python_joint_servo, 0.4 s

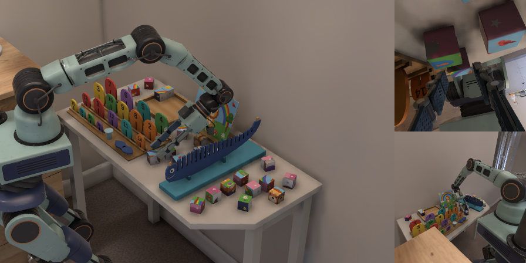R joints 7 70 7 68 -4 96 4, 418 -17 51, -80 5 -60, -6 -100 0, 44. Torso joints 336. Base. Camera -292 -1671 1312, 38 74 -55, 89 -45 1
arm.servo_j([0.114, 1.218, 0.114, 1.184, -0.078, 1.668, 0.072])
arm.gripper.move(0.044)
torso.move(0.336)
base.move(0.000, 0.000, 0.000)

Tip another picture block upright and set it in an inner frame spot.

arm.servo_j([0.251, 0.973, 0.120, 1.518, 0.074, 1.343, 0.243])
